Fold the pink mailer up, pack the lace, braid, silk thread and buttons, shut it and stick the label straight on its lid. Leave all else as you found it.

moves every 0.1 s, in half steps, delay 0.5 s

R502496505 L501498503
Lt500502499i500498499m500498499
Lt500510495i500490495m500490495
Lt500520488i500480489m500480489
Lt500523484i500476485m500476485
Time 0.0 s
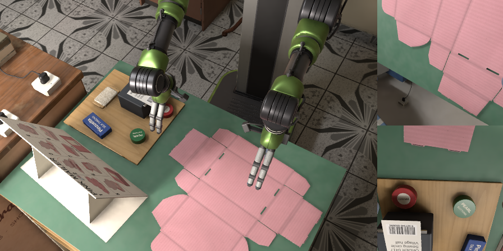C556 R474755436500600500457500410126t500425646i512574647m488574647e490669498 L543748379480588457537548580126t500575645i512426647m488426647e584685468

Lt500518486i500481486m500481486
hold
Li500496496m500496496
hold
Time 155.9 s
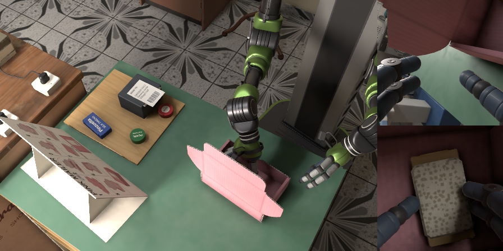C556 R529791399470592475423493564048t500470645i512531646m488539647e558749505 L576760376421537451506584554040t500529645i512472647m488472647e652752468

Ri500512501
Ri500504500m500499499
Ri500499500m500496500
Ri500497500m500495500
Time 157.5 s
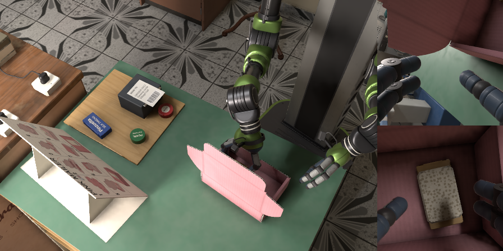C556 R528775399470592476425493566069t500457645i512543647m488543647e557748503 L576760376421537451506584554040t500529645i512472647m488472647e652752468

R445498574497554503500
R445498574497552503500
R445498574497552503500
R445498574498552504500
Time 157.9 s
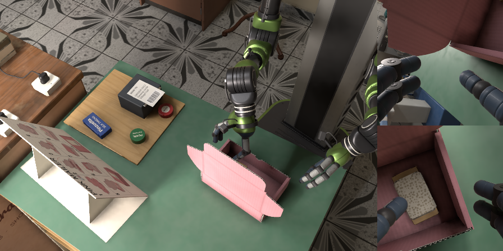C556 R521766409465592482443494582069t500457645i512543647m488543647e557749507 L576760376421537451506584554040t500529645i512472647m488472647e652752468

R446498572498554504500
R444498571498554504500
R444496571497554503500
R443498573497554503500
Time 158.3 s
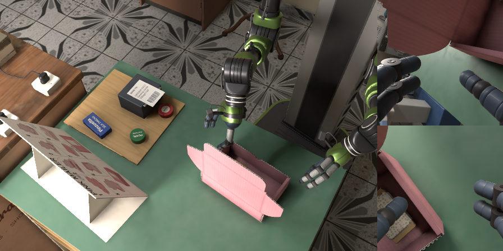C556 R512766421460591492470495595069t500457645i512543647m488543647e559751514 L576760376421537451506584554040t500529645i512472647m488472647e652752468

R445496574498554504500
R443496573498554504500
R444498571498552504500
R443504573498552504500
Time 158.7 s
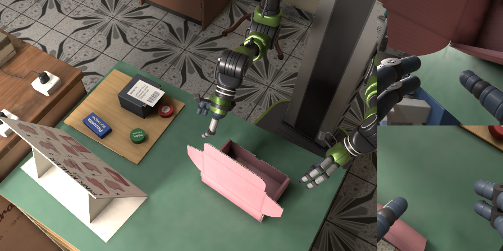C556 R502766432458591503499496600069t500457645i512543647m488543647e559752518 L576760376421537451506584554040t500529645i512472647m488472647e652752468

R443518573498550504500
R447552564498542504500
R455580550498530504500
R472574533499516502500
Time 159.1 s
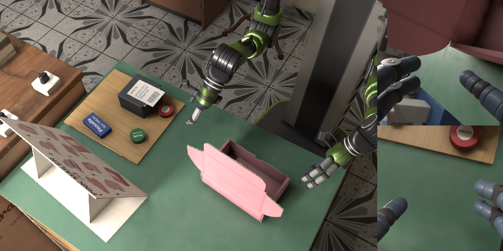C556 R493766444460590514528498596069t500457645i512543647m488543647e559752520 L576760376421537451506584554040t500529645i512472647m488472647e652752468

R485546518
hold
hold
hold
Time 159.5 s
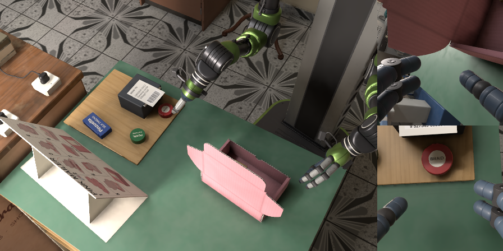C556 R484768455464590523553500585069t500457645i512543647m488543647e559752522 L576760376421537451506584554040t500529645i512472647m488472647e652752468

hold
hold
hold
R501498503
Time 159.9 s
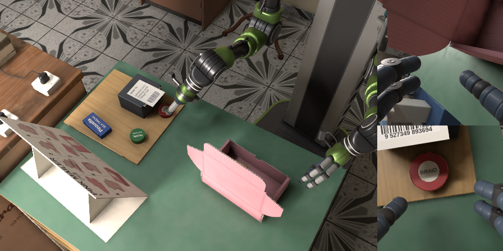C556 R480778459465590526559500581069t500457645i512543647m488543647e560753524 L576759376421537451506584554040t500529645i512472647m488472647e652752468

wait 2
R488516501t500495500i500504500m500504500
R478534499
R468546499
R467548500i500502500
R467540505
R469532510
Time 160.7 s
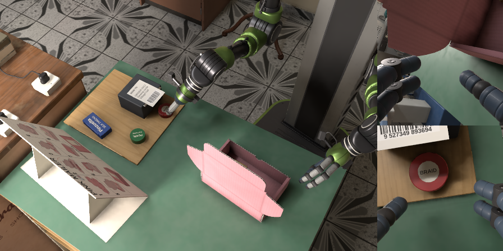C556 R480778459465590526559500581069t500457645i512543647m488543647e560753525 L576760376421537451506584554040t500529645i512472647m488472647e652752468

R471524515
R475520517
R483514514
hold
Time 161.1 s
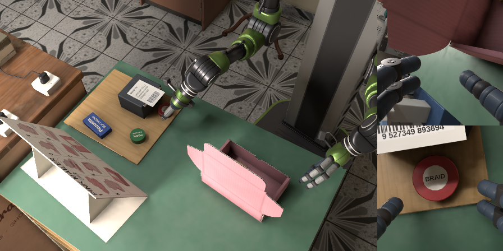C556 R475785459465590526559500581077t500452645i512546647m488546647e559753524 L575760376421537451507584554040t500529645i512472647m488472647e652752468

hold
hold
hold
Rt500506500i500495500m500495500
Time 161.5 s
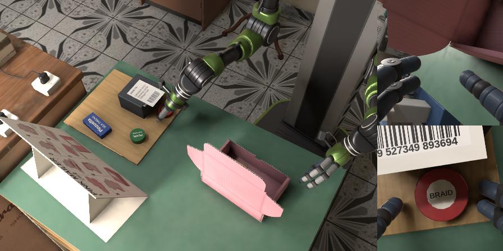C556 R471789461465590526559500581077t500452645i512547647m488546647e558752524 L576759376421537451506584554040t500529645i512472647m488472647e652752468

hold
Rt500506500i500495500
Rt500505500i500495500m500495500
Rt500505500i500495500m500494500
Rt500505500i500495500
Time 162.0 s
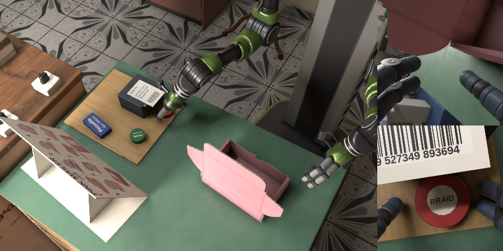C556 R470789461465590526559500581077t500452645i512547647m488547646e558752523 L576760376421537451506584554040t500529645i512472647m488472647e652752468

Rt500505500i500495500
Rt500505500i500495500
Rt500505500i500495500m500495500
Rt500505501i500495500m500499501
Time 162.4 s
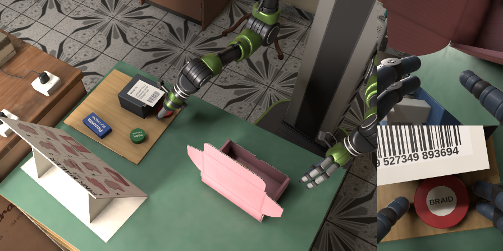C556 R470790462465590526559500581066t500460645i512540647m488545646e558752524 L576760376421537451506584554040t500529645i512472647m488472647e652752468

Rt500502500i500498500m500497501
Rt500506499i500494499m500493500
Rt500511497i500490498m500488499
Rt500512497i500489498m500487499
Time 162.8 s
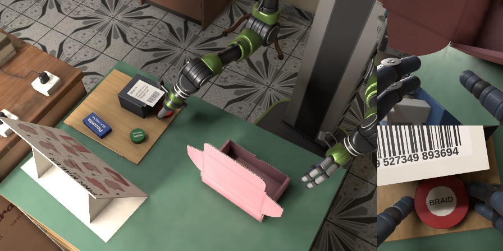C556 R470790462465590526559500581057t500465645i512535647m488544646e558752524 L576759376421537451506584554040t500529645i512472647m488472647e652752468

Rt500513497i500486497
Ri500483497m500494500
Rt500512497i500482497
hold
R510498493
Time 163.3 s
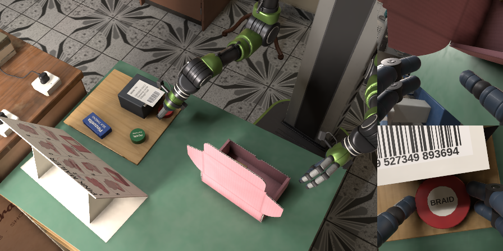C556 R470789462465590526559500581053t500468645i512535647m488542646e558752524 L576760376421537451506584554040t500529645i512472647m488472647e652752468

R525494483
R540484474
R551474470
R554450467
R554422467
R556406459500494500500
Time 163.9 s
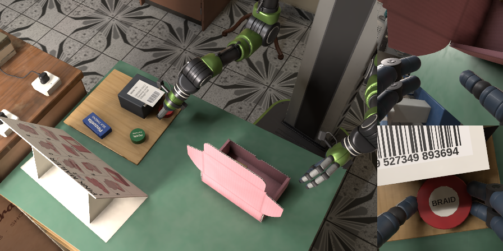C556 R470789462465590526559500581049t500470645i512535647m488537646e558752524 L576759376421537451506584554040t500529645i512472647m488472647e652752468

R564410446502482501500
R571430435503470499500
R572456427503460499500
R571474425503456499500
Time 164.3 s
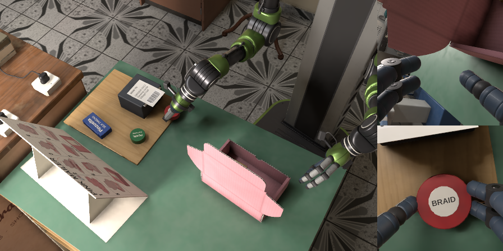C556 R477786457465590526559500581049t500470645i512535647m488536646e559753523 L576760376421537451506584554040t500529645i512472647m488472647e652752468

R569488426503454499500
R567492425503452499500
R567494425503452499500
R565494424503450499500
